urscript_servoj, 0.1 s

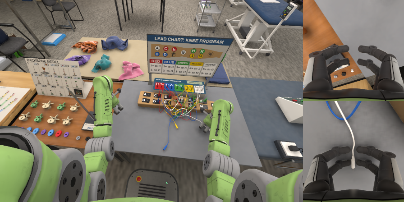R joints 18 -14 64 40 35 -109 62, 477 -323 757, 0 0 -100, 72 -70 0, 12, tips 19 -13 131, 18 14 131, -18 14 131, -18 -14 131. L joints 14 -6 49 67 125 141 173, 493 297 844, 0 0 -100, -48 -88 0, 19, tips 19 17 130, 18 -18 130, -18 -18 131, -18 18 130. Torso joints 705. Base. Camera 104 9 1542, 57 6 -82, 11 -99 0
servoj([0.3064, -0.2509, 1.1130, 0.7040, 0.6093, -1.8996, 1.0760]) # right
rq_move(232) # right
set_thumb([0.019, -0.013, 0.131]) # right
set_index([0.018, 0.014, 0.131]) # right
set_middle([-0.018, 0.014, 0.131]) # right
set_ring([-0.018, -0.014, 0.131]) # right
servoj([0.2359, -0.1030, 0.8555, 1.1640, 2.1831, 2.4670, 3.0175]) # left
rq_move(217) # left
set_thumb([0.019, 0.017, 0.130]) # left
set_index([0.018, -0.018, 0.130]) # left
set_middle([-0.018, -0.018, 0.131]) # left
set_ring([-0.018, 0.018, 0.130]) # left
set_torso([0.705])
set_base([0.000, 0.000, 0.0000])

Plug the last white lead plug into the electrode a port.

servoj([0.3070, -0.2488, 1.1053, 0.7010, 0.6071, -1.8934, 1.0723]) # right
rq_move(246) # right
set_thumb([0.019, -0.010, 0.131]) # right
set_index([0.018, 0.009, 0.131]) # right
set_middle([-0.018, 0.009, 0.131]) # right
set_ring([-0.018, -0.009, 0.131]) # right
servoj([0.2352, -0.1020, 0.8558, 1.1628, 2.1822, 2.4677, 3.0175]) # left
set_index([0.018, -0.018, 0.131]) # left
set_base([0.000, 0.000, 0.0003])
